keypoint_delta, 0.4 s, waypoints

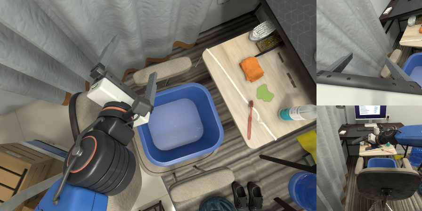R -58 415 181, 13 48 87, 63 64 -45, 128. Camera 1340, 0 99 14, 100 0 0

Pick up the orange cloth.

R620558527475575476543478485
